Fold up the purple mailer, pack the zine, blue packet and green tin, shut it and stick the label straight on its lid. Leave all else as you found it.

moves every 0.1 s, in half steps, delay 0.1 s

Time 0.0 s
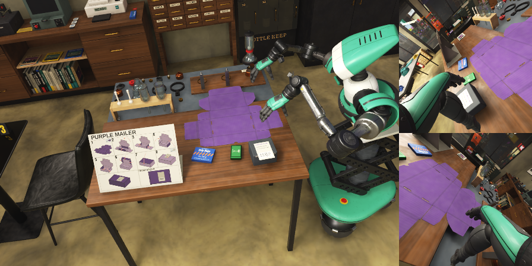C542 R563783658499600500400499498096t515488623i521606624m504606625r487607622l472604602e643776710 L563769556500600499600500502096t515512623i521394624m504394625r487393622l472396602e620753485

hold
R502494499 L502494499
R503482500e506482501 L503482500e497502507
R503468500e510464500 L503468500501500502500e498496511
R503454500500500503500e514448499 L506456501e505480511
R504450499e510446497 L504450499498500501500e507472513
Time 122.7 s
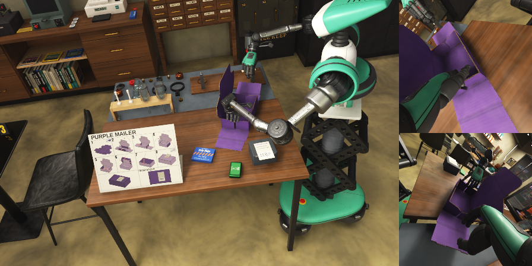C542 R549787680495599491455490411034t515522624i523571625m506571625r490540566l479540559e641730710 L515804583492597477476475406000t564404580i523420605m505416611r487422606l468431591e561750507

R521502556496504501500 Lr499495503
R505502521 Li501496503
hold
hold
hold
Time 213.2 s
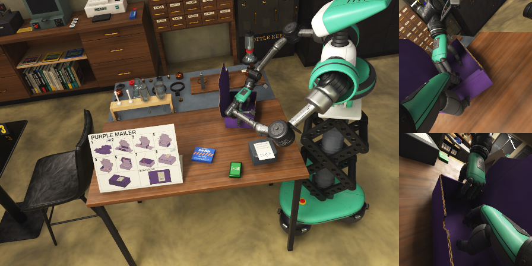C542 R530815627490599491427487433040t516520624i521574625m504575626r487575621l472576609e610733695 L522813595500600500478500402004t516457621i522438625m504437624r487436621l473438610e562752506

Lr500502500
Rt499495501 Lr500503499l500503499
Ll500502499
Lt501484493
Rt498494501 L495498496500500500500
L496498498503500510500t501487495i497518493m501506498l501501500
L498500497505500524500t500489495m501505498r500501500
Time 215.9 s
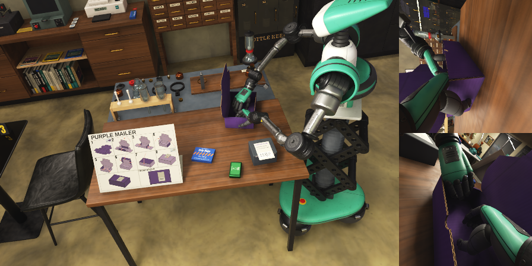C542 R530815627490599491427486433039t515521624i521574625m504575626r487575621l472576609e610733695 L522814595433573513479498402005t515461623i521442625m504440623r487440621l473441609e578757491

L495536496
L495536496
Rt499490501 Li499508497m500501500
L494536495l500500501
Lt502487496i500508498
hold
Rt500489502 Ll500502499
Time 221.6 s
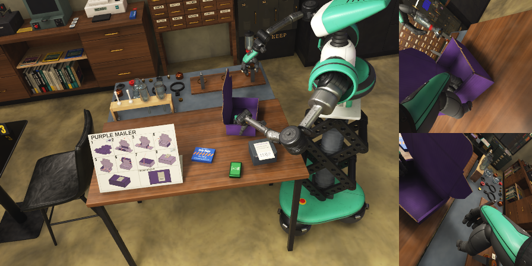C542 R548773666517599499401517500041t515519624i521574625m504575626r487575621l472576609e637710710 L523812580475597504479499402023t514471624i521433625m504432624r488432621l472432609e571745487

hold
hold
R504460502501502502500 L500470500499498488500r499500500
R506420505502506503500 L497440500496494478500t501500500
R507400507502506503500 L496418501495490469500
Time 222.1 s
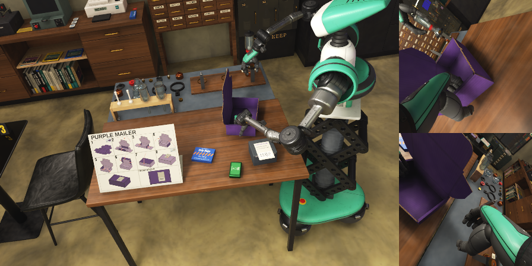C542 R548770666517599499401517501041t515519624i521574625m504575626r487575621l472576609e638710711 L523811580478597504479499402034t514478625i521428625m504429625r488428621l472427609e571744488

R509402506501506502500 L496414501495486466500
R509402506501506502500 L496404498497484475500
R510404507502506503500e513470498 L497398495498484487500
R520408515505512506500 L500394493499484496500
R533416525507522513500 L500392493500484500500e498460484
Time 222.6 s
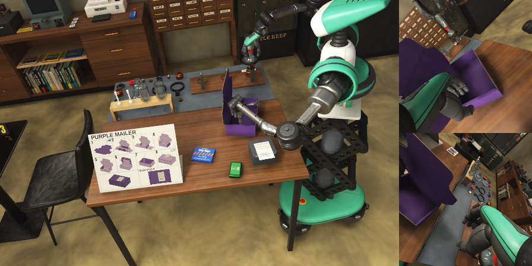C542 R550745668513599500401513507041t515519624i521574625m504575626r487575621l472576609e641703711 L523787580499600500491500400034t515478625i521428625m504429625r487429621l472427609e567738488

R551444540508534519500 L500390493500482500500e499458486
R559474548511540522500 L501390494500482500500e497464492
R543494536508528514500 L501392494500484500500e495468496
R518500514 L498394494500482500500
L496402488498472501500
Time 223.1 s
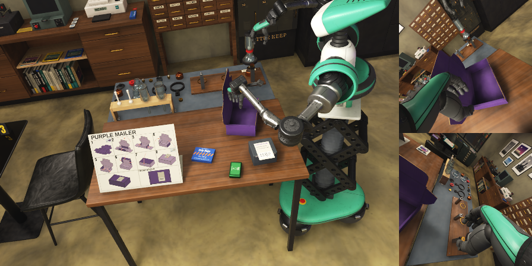C542 R562732677499600505405497533041t515519624i521574625m504575626r487575621l472576609e656704712 L523758578499600500507500400034t515478625i521428625m504429625r487429621l472427609e567729485

L496410484498462501500
L498418480500450503500
L501430477500440503500
L501454474500434503500
L499476474500432503500
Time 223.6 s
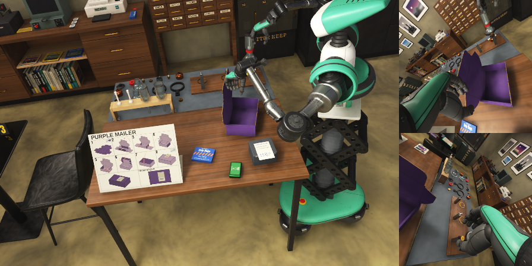C542 R561733678500600506406498533041t515519624i521574625m504575626r487575621l472576609e656704712 L523736573497600499543500410034t515478625i521428625m504429625r487429621l472427609e568721483

L496492474501434502500
L497498475501434502500
L499500474498434501500
L498500477498438501500
L499500486500460503500
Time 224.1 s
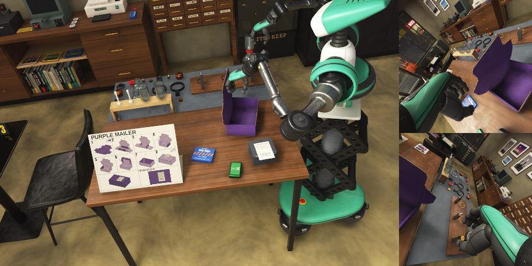C542 R561733678500600506406498533041t515519624i521574625m504575626r487575621l472576609e656704712 L522733566496600497587502451034t515478625i521428625m504429625r487429621l472427609e569718481

hold
L500500500
L500500500499500498500
hold
hold
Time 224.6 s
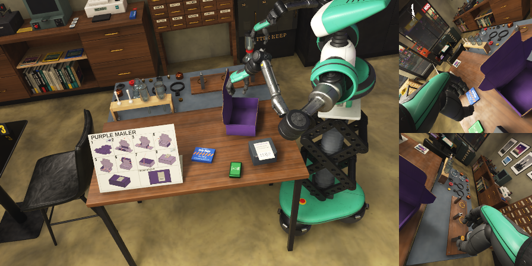C542 R561733678500600506406498533041t515519624i521574625m504575626r487575621l472576609e656704712 L522733564496600496594503467034t515478625i521428625m504429625r487429621l472427609e568718482

hold
hold
B498501499
B492503495
B483506489
B473510484
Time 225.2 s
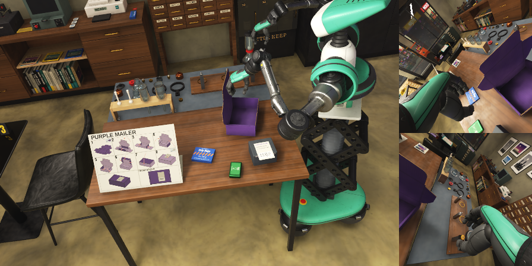C542 R564733677500600505406498534041t515519624i521574625m504575626r487575621l472576609e660704710 L523733565497600496594502466034t515478625i521428625m504429625r487429621l472427609e569718481

B464514479
B456517474
B450519469
B445522466
B442524464
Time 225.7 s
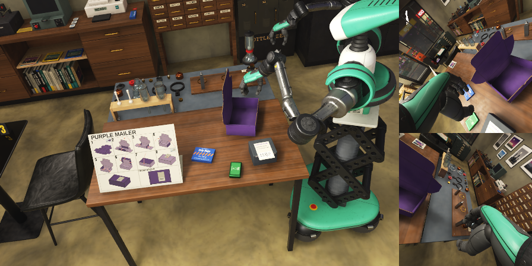C542 R590733669500600506409498542041t515519624i521574625m504575626r487575621l472576609e683704696 L539733560496600496591502458034t515478625i521428625m504429625r487429621l472427609e576718475

R500498497 B439525462
B437525461
B437525461
B439524463
B442523464
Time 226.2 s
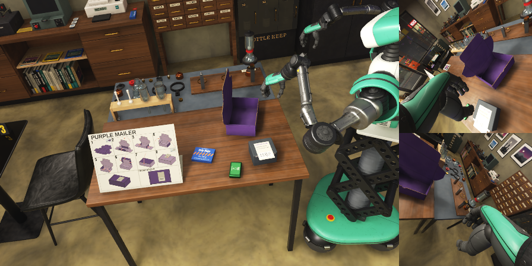C542 R628732652501600506416498554041t515519624i521574625m504575626r487575621l472576609e723704666 L563733551495600497584502446034t515478625i521428625m504429625r487429621l472427609e587718462

B446521467
B451519470
B458516474
B465514479
B474510484
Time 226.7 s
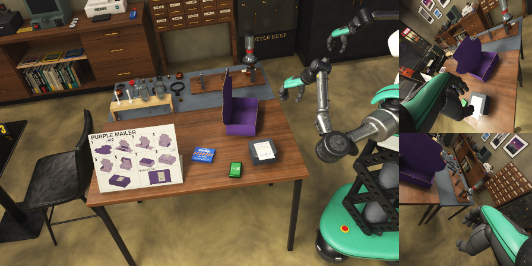C542 R656732634501600506423497563041t515519624i521574625m504575626r487575621l472576609e754704637 L580732541495600498577503437034t515478625i521428625m504429625r487429621l472427609e595718450

B483506490
B493503495
B498503499
B499507500
B498512500
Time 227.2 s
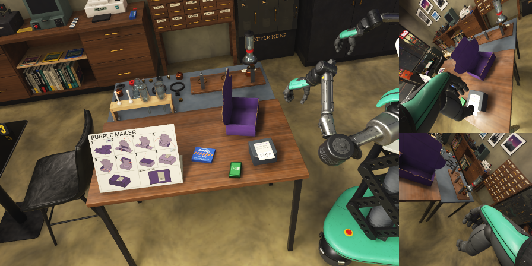C542 R662733630502600505424498565041t515519624i521574625m504575626r487575621l472576609e762704627 L584733539495600498576502435034t515478625i521428625m504429625r487429621l472427609e596718446

B497519500
B495524500
B494530500
B494534499
B493539499
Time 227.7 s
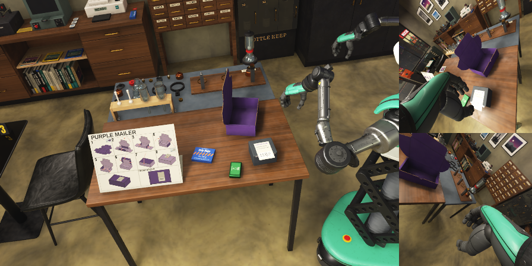C542 R656733619502600505424498565041t515519624i521574625m504575626r487575621l472576609e757704618 L578733528495600498576502435034t515478625i521428625m504429625r487429621l472427609e591718437

B492543499
B492547499
B492549499
B491552499
B490554499
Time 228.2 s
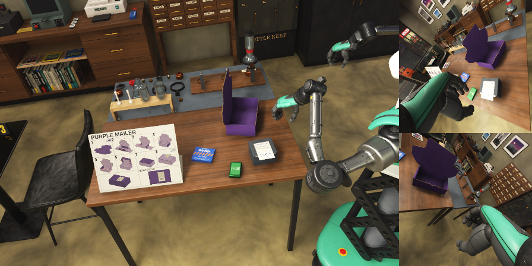C542 R644732599502600505424498565041t515519624i521574625m504575626r487575621l472576609e745704598 L565733508495600498576502435034t515478625i521428625m504429625r487429621l472427609e579718417

B490556499
B490557499
B490558499
B489558499
B490557499
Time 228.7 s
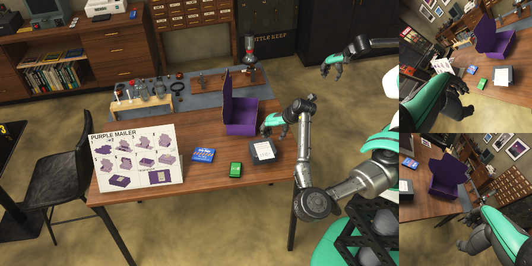C542 R629733573502600505425498566041t515519624i521574625m504575626r487575621l472576609e731704572 L550733483495600498575502434034t515478625i521428625m504429625r487429621l472427609e564718392

B490555499
B491553499
B491551499
B492548499
B492545499
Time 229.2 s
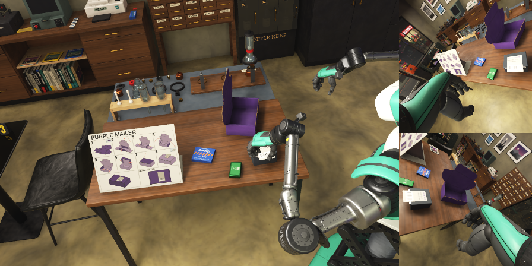C542 R615733549502600505425498566041t515519624i521574625m504575626r487575621l472576609e716704547 L535733458495600498575502434034t515478625i521428625m504429625r487429621l472427609e548718367

B492541499
B493537499
B494532499
B496527500
B496521500
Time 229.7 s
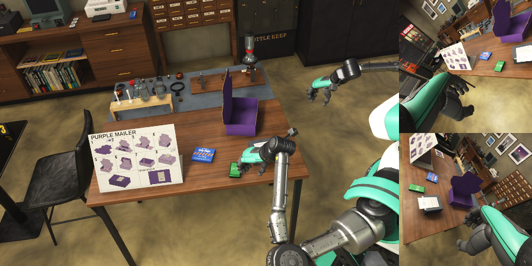C542 R605732531502600506425498566041t515519624i521574625m504575626r487575621l472576609e706704529 L525733441495600498575502434034t515478625i521428625m504429625r487429621l472427609e537718350

B497515500
B498510499
hold
B501502500
B504503500
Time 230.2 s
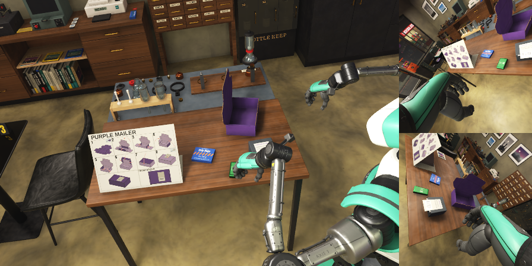C542 R602732526502600506425498566041t515519624i521574625m504575626r487575621l472576609e702704522 L522733436495600498575502434034t515478625i521428625m504429625r487429621l472427609e533718343

B508507500
B512510500
B516513500
B519516500
B522519500
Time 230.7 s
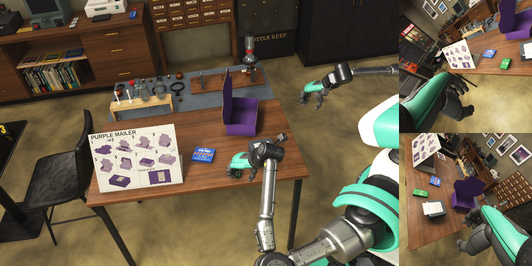C542 R595732527502600505425498566041t515519624i521574625m504575626r487575621l472576609e696704523 L515733437495600498575502434034t515478625i521428625m504429625r487429621l472427609e527718344

B525521500
B529523499
B532525499
B534528500
B536530500
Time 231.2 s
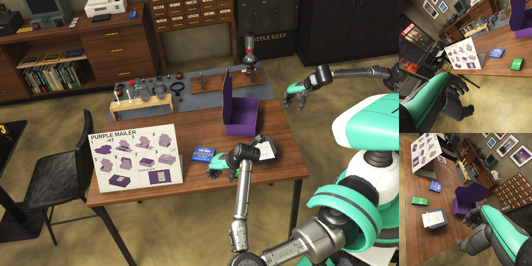C542 R576732528502600505425498567041t515519624i521574625m504575626r487575621l472576609e678704523 L496733438495600498575502434034t515478625i521428625m504429625r487429621l472427609e510718344

B538532499
B540533499
B542535500
B544536500
B546537499
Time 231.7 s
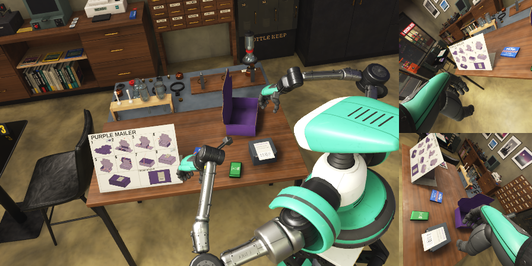C542 R549732528502600505425498567041t515519624i521574625m504575626r487575621l472576609e652704524 L470733439495600498575502433034t515478625i521428625m504429625r487429621l472427609e483718345

B546538499
B547538499
B547539500
B547539500
B547539500
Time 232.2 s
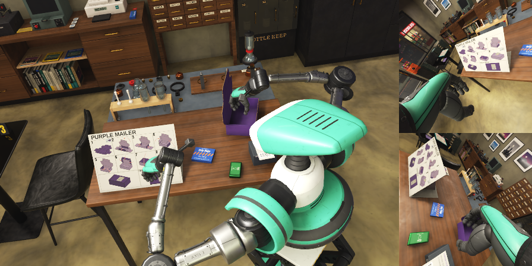C542 R518733530502600505426498567041t515519624i521574625m504575626r487575621l472576609e621704525 L438733440495600498574502433034t515478625i521428625m504429625r487429621l472427609e452718347

B547538499
B546538499
B545537499
B544536499
B542534500
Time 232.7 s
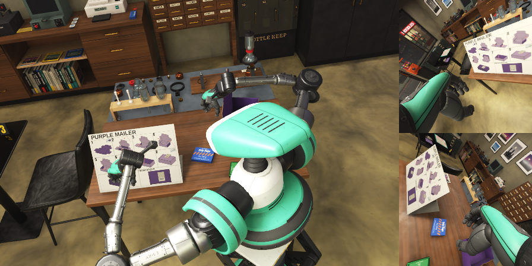C542 R487733531502600505426498567041t515519624i521574625m504575626r487575621l472576609e590704526 L406733442495600498574502433034t515478625i521428625m504429625r487429621l472427609e420718348

B540533500
B538532500
B536530499
B534528499
B531525500
